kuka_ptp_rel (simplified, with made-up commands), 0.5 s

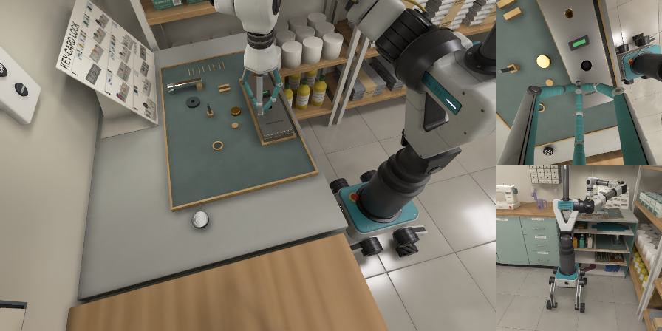R joints 139 55 -110 112 -68 91 103, 480 -195 944, 2 2 -100, -64 77 0, 11, tips 0 -12 198, 9 5 199, -11 6 199. Torso joints 188. Base. Camera 609 313 1466, -7 -53 -84, -97 24 -7

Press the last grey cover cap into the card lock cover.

PTP_REL {A1 -0.65, A2 1.48, A3 -0.28, A4 0.96, A5 -1.03, A6 -0.34, A7 -0.95}
GRIP(0.0)
SET_thumb({thumb_x 0.0, thumb_y -0.9, thumb_z 1.1})
SET_index({index_x -0.1, index_y 1.3, index_z 0.9})
